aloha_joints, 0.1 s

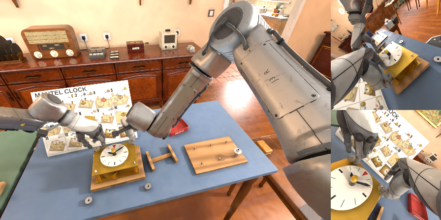R joints 107 34 -132 111 29 -40 128, 646 -12 110, 4 3 -100, 97 23 4, 19, tips 15 26 134, 16 76 136, 7 47 77, -11 43 71. L joints 95 47 -128 78 -4 46 68, 641 128 108, 0 -3 -100, 22 97 -3, 19, tips 15 -26 134, 17 -76 135, 7 -47 79, -11 -44 71. Torso joints 725. Base. Camera 139 -22 637, 76 -23 -61, -28 -96 0
[1.652, 0.820, -2.242, 1.356, -0.062, 0.804, 1.184, 0.19, 0.015, -0.026, 0.134, 0.017, -0.076, 0.135, 0.007, -0.047, 0.079, -0.011, -0.044, 0.071, 1.869, 0.595, -2.299, 1.931, 0.499, -0.699, 2.242, 0.19, 0.015, 0.026, 0.134, 0.016, 0.076, 0.136, 0.007, 0.047, 0.077, -0.011, 0.043, 0.071, 0.725, 0.000, 0.000, 0.000]

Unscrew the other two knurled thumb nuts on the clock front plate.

[1.602, 0.664, -2.196, 1.038, -0.225, 1.264, 0.903, 0.19, 0.014, -0.026, 0.134, 0.016, -0.076, 0.135, 0.007, -0.047, 0.080, -0.011, -0.044, 0.070, 1.832, 0.493, -2.140, 1.930, 0.905, -1.115, 2.414, 0.18, 0.015, 0.026, 0.134, 0.016, 0.075, 0.135, 0.007, 0.047, 0.079, -0.011, 0.044, 0.071, 0.724, 0.000, 0.000, 0.000]
